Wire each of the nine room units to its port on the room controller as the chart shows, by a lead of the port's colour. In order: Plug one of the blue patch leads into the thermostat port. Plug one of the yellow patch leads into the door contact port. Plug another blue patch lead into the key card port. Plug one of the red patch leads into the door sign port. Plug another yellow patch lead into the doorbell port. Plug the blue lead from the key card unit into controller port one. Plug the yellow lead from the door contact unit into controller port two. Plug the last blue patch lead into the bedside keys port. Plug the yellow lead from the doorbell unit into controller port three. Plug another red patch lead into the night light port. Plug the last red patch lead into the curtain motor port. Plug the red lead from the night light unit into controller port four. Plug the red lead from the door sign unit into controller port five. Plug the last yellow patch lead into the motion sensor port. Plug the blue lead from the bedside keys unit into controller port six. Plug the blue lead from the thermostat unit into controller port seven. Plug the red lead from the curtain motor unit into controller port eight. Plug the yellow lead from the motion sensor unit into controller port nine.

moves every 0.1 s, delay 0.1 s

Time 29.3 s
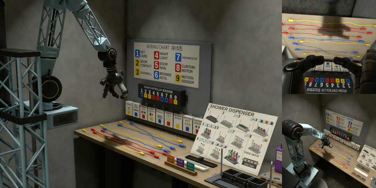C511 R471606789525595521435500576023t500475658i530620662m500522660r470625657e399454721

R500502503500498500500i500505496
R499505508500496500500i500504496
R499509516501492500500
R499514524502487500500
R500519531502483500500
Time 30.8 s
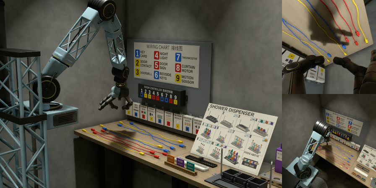C511 R468635838493593537400494495023t500475658i530624657m500522660r470625657e456482741

R498524541502478502500
R499525541502478502500
R499525541502478502500
R499525540502478502500e528549524
R498524540502479502500e523551528
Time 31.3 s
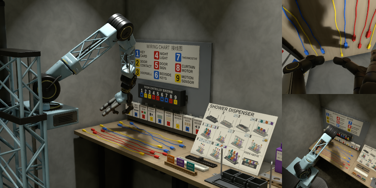C511 R467648860475591532411491454023t500475658i530624657m500522660r470625657e476508752

R497524538501481501500e519550527
R499524533501483501500e514547526
R499522524501488501500
R500520512501494500500
R500514503
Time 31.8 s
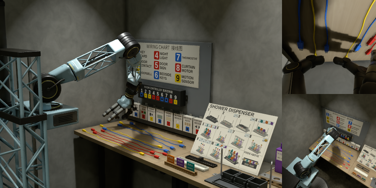C511 R466662875465590525427490432023t500475658i530624657m500522660r470625657e483530764

hold
R500501500500500500500
hold
hold
R500505499500501500500
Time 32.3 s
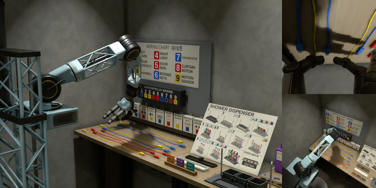C511 R466662875465590525427490432023t500475658i530624657m500522660r470625657e483531764

R500511499
R501516499
R501516499
R500513499
R500510500500501500500
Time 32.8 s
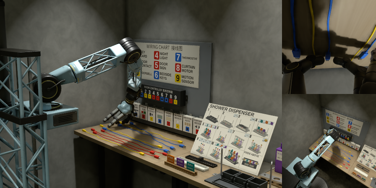C511 R467669874465590525427490432023t500475658i530624657m500522660r470625657e485536766

R500509500
R500508500
hold
R500502499t500500501
hold
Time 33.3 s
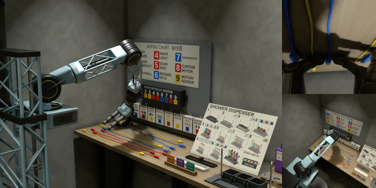C511 R467672875465590526426491433023t500476657i530624657m500522660r470625657e485538766

hold
Rt500503501m500497500
Rt500504501m500496501
R499503499t500504501m500496501
R499503499t500504500m500495500
Rm500494500
Rt500498500m500499499
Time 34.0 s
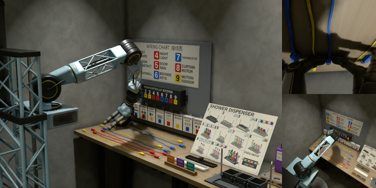C511 R467672875465590526426491433014t500480657i530624657m500517661r470625657e485538766

Rt500501500i500498502m500496498r500497502
Rt500502500i500493506m500494497r500493506
R499500499t500505499i500493506m500491496r500493506
R499493499t500510496i500492506m500483491r500492506
R500484499t500516492i500492506m500475484r500492506
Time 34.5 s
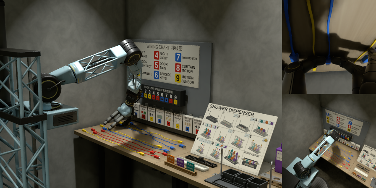C511 R467671874465590525426490433011t500480657i530617663m500515660r470617663e485537766

R504476496500503500500t500513493i500492506m500479487r500492506
R508474492500508500500t500509496i500492505m500485492r500492505
R514480485500514499500t500507497i500492505m500487494r500492505
R518489479500518499500t500508496i500492505m500486492r500492505
R521495476501521500500t500510495i500492505m500483490r500492505
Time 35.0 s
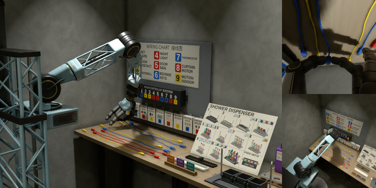C511 R473661867473590533413491452011t500481657i530604672m500515660r470603672e483524758

R523496475501523499500t500512494i500493504m500480488
R523497474500523499500t500514493m500478486
R522496475500523499500t500515491m500475483r500499500
R523497475500523499500t500516490i500498500m500473481
R523497475499523498500r500499500
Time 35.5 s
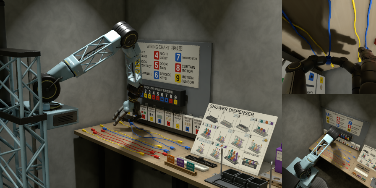C511 R485659855488590542401493488010t500481657i530597675m500515660r470598675e478510751

R522497475499523498500i500498501m500473482r500497501
R523497475499523498500i500498501
R524497475499523499500
R523497476499523499500
R523497475499523498500
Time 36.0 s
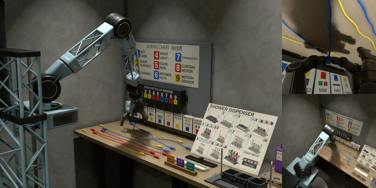C511 R498658842508591541405494531010t500481657i530595676m500515660r470596676e469499753

R522497475499523498500
R522497476498523498500
R522497477498522499500
R520497481498519499500
R519498485498516499500
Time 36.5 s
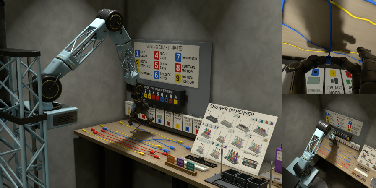C511 R510656829525591534425496566010t500481657i530595676m500515660r470596676e458493761

R516499495499511499500
R513500501499506499500
R508500502
Rt500514492i500499500m500475484r500498501
Rt500511494i500496501m500480488r500495502
